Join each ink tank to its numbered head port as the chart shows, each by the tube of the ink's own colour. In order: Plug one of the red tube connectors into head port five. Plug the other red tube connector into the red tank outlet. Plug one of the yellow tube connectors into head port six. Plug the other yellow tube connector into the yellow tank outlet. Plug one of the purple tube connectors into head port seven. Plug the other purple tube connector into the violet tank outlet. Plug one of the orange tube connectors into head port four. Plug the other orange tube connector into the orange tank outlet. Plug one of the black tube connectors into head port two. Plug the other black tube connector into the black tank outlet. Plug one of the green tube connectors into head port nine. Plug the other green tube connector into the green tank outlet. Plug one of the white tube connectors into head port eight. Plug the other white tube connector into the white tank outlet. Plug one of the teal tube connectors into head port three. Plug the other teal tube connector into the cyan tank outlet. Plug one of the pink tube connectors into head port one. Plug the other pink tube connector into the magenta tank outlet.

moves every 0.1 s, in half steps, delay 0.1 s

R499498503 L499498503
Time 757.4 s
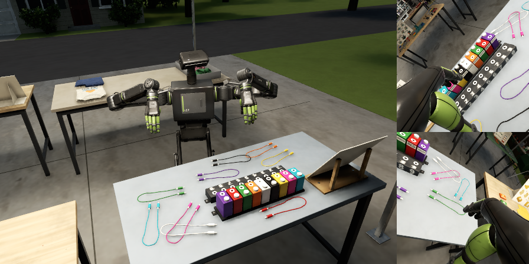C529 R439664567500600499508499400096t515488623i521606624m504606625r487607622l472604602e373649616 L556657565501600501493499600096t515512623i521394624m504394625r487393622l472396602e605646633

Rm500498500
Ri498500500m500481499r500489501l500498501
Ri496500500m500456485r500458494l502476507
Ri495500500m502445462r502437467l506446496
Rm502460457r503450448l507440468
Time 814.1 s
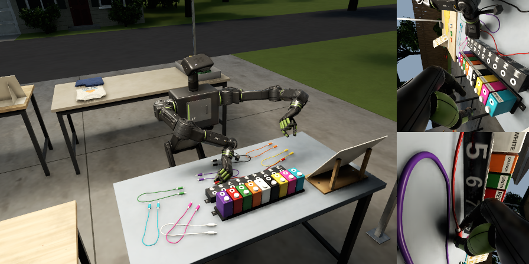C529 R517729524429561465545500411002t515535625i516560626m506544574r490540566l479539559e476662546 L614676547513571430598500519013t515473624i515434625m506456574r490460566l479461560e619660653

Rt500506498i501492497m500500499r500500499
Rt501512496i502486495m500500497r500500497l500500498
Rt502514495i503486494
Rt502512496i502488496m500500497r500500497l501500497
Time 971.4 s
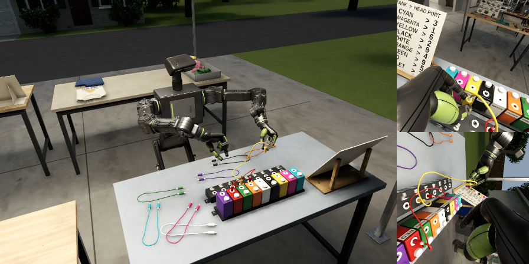C529 R522669497550571449571500570012t515528624i515566625m507543574r490540566l478539559e431653551 L579686533463566435413500549001t515465624i516442625m507456564r490457557l478459552e592660652

hold
L498498501
L499500498
L504508481498498501500
L512518463496494501500
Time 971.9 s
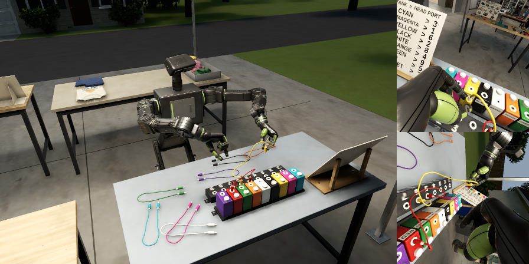C529 R522669497550571449571500570012t515528624i515566625m507543574r490540566l478539559e431653551 L579686533463565434412500548001t515465624i516442625m507456564r490457557l478459552e592661652

L515524449496492501500e487508456
L517528444494492502500e484512446
L519528444494490502500t501492497i501508497e482516447
L520528445494490502500t502490497i502510497r500500499l500500499e478518448
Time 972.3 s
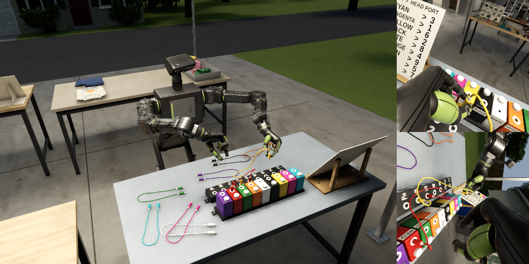C529 R522669497550570449571500570012t515528624i515566625m507543574r490540566l478539559e431653551 L583691522465563430410500544001t515465624i516442625m507456564r490457557l478459552e590663643

L519524448494492500500t502489496i502511496m500499499
L517524455496492500500t502487496i502512496
L513520465t502485496i502514495r500499499
L507516478t502485495
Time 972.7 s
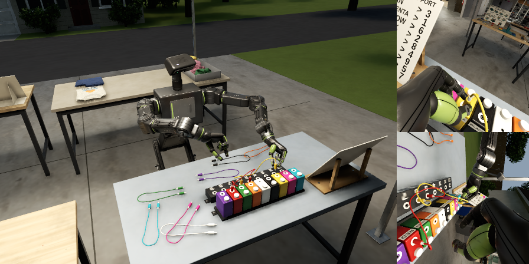C529 R522669497550571449571500570012t515528624i515566625m507543574r490540566l478539559e431653551 L588698511469560426408500539001t515465624i516443625m507455563r490458557l478459551e585667633

L503506490t502488496i502512495
Lt501493497i501508497
Lt501494498i501506498
Lr500501501
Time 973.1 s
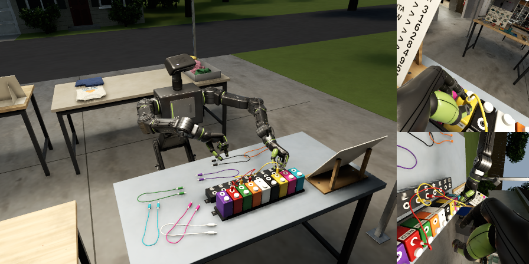C529 R522669497550571449571500570012t515528624i515566625m507543574r490540566l478539559e431653551 L589700507470560426408500538001t515465624i516443625m507455563r490457556l478459551e583668630

Lm500501501
L496502501502500499500l501500501
L496504501
L494504502502500499500
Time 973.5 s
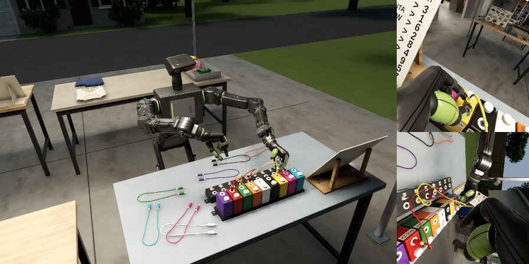C529 R522669497550571449571500570012t515528624i515566625m507543574r490540566l478539559e431653551 L589701507470560426408500538001t515466624i516443625m507455564r490458557l478459552e583668630

L496504501
L496506501
L497506503
L496502501
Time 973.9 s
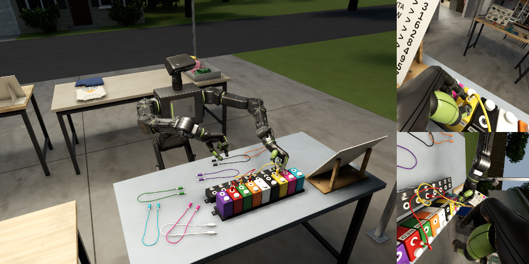C529 R522669497550571449571500570012t515528624i515566625m507543574r490540566l478539559e431653551 L589703507470561427407500538001t515466624i516443625m507456564r490458557l479459552e583669629

hold
Lt501491498i501508498
Lt501492498i501507498
L499500503t502489497i502511496
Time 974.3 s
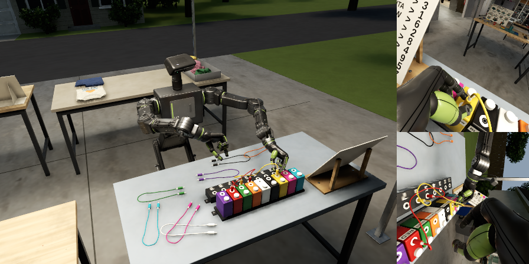C529 R522669497550570449571500570012t515528624i515566625m507543574r490540566l478539559e431653551 L589703507470561426408500538001t515465624i516443625m507456564r490458557l479459552e583669629

L499506503t502482493i503518492
L498510501t503474489i505525488
L498512501t503470486i506527486m499500499r500499499l500500499
L498516501t503470486i506528485
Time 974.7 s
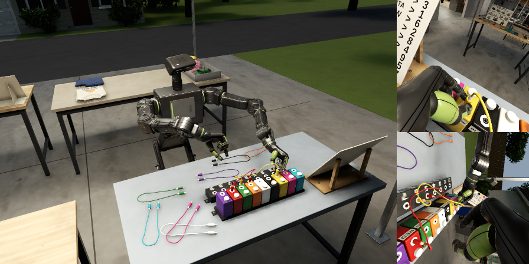C529 R522669497550570449571500570012t515528624i515566625m507543574r490540566l478539559e431653551 L589704508470561426408500538000t516465624i516444625m507456564r490458557l479459552e583670629

L496518501m500499499
L496518501
hold
L496516500
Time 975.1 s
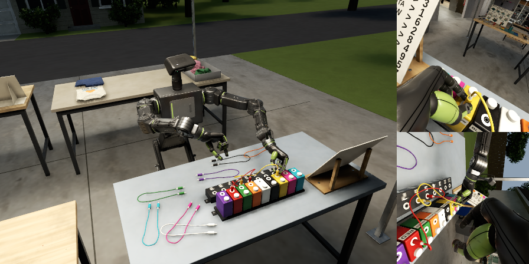C529 R522668497550570449571500570012t515528624i515566625m507543574r490540566l478539559e431653551 L589705508470560426408501538000t517464624i516444625m507455563r490457556l478459551e583671629

hold
hold
L496506500t500478491i504522490
L496498500t499492497i501508497
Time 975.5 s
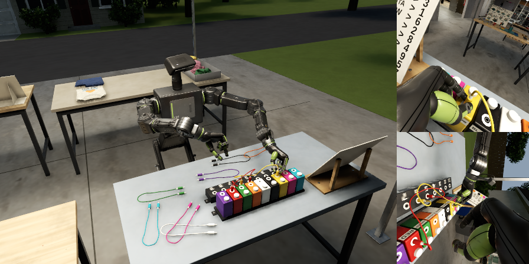C529 R522669497550570449571500570012t515528624i515566625m507543574r490540566l478539559e431653551 L589705508470560426407501538000t518464624i516444625m507455563r490457556l478459551e583671629

L493492498t500501500i500499500
L492486497t500503500i499497500e496484491
L493486498t501504500i500496500e496490491
Lt499505500i499495500m500502503r500502503l500500503e497498493
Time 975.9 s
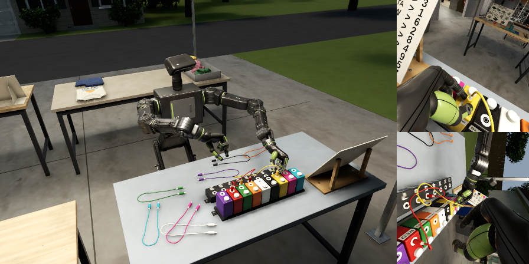C529 R522669497550571449571500570012t515528624i515566625m507543574r490540566l478539559e431653551 L589704507470561427407500538003t517466624i516441625m507455563r490457556l478459551e583669629

Li499495500m500501503r500501503l500501503
Lt498502500m500501507r500502506l501502506
Li500499500m500500504r500500504
Lr500500504l500500503
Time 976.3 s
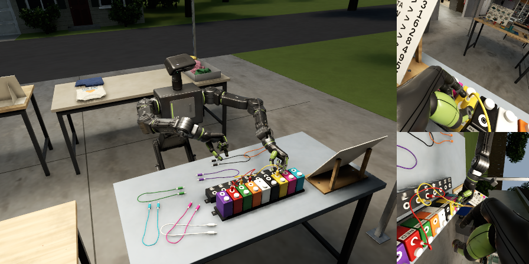C529 R522669497550571449571500570012t515528624i515566625m507543574r490540566l478539559e431653551 L588703507470561427408500538010t516471624i515436625m507456567r490459560l478460555e583669629

L498496501t499496500i500504500m499500505r500501504l500500503
L501494502i500504500
Li500505500
Lt500497500i501505500
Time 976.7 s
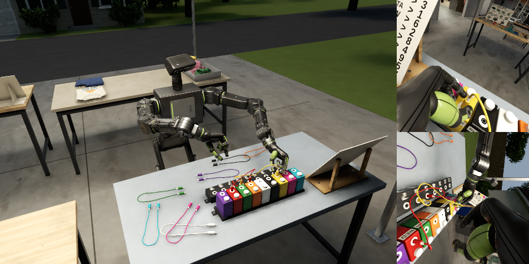C529 R522669497550571449571500570012t515528624i515566625m507543574r490540566l478539559e431653551 L589703507470561427408500538005t515467624i515438625m506457573r490460566l479461560e583669629

Li501505500
Lt500502500i501505500
L496500501t501493498i501508497l500500499
L496506501t503476491i504523489m500500497r500500497l500500498
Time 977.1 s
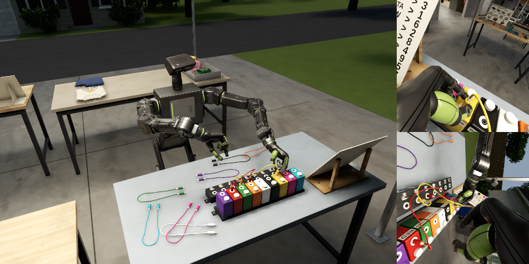C529 R522669497550571449571500570012t515528624i515566625m507543574r490540566l478539559e431653551 L589703507470561427407500538003t515467624i516442626m506456574r490460566l479461560e583669629

L497510503t505461481i507534479l501500497
L497514503t505459477i508536476m500500497r500500497
L494520502i508537476m500500497r500500497l501499497
L494524502m500500497
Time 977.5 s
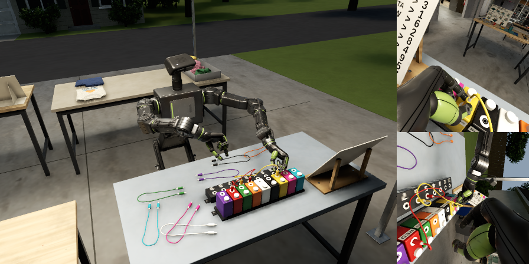C529 R522668497550570449571500570012t515528624i515566625m507543574r490540566l478539559e431653551 L589703507470560426408501538000t516465624i516445625m506456571r491460563l479461557e583670629

L494526502t504461478m500500497r500500497l500500498
Lm500500497r500500497l500500498
hold
L495522498m500500497r499499497l500499498
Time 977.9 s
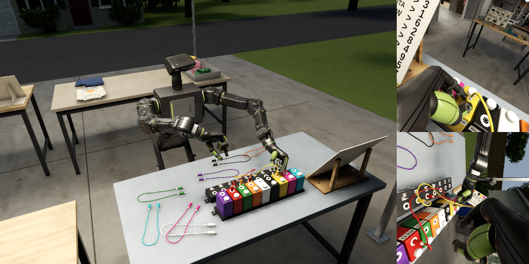C529 R522668497550570449571500570012t515528624i515566625m507543574r490540566l478539559e431653551 L589704508470560425407501538000t518463623i517444625m506456568r491460560l479460554e583670629

hold
L496520500m500500497l500499498
hold
L494516502i508538475m500499498r500498499l500499499
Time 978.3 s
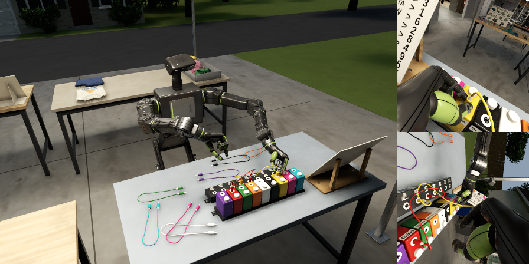C529 R522669497550570449571500570012t515528624i515566625m507543574r490540566l478539559e431653551 L589705507470560426407501538000t518464623i517444625m506456564r490459557l478459552e583671629

hold
hold
L494510500
L494500500
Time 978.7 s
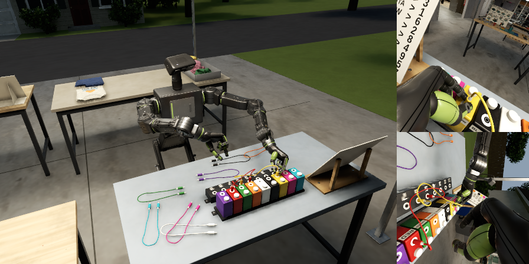C529 R522669497550570449571500570012t515528624i515566625m507543574r490540566l478539559e431653551 L589705508470560426407501538000t518463623i517444625m506455563r490458556l478458551e583671629

L494494500
hold
hold
hold
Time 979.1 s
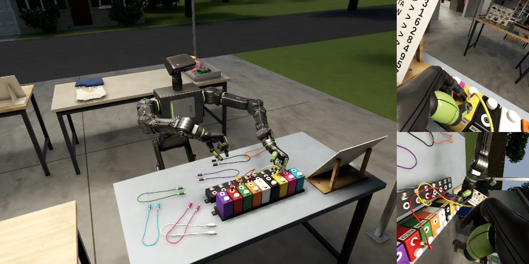C529 R522669497550571449571500570012t515528624i515566625m507543574r490540566l478539559e431653551 L589705507470561427407500538000t517463623i516444625m506455563r490458556l478458551e583670629

R491506510500514500500 Lt501479491i504521490
R487514518500526500500 Lt501500500i500501500
R484520525500532500500 Lt500502500i500498500
R485522527499536498500 Lt500504500i500497500
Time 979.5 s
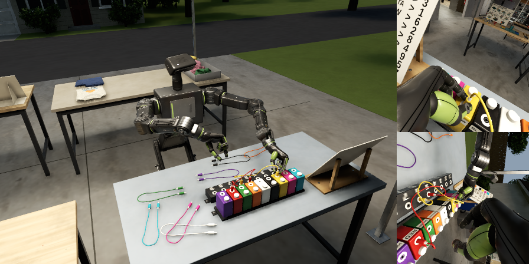C529 R521670498544571445578500563012t515528624i515566625m507543574r490540566l478539559e424653550 L589705507470561426407500538000t517464623i516443625m506455563r490458556l478458551e583670629

R486522526499536498500 Lt500508500i500493499m500500502r500501502l500501501
R486522526500536500500e471462507 L497496503t499507501i499492500m500503504r500503503l501502505
R486522525500536500500e482458509 L503486514500502500500i499493500m500500505r500502506l500501503
R486522526500536500500 L510474526502504499500i499498500m500502505r500501504l501501505
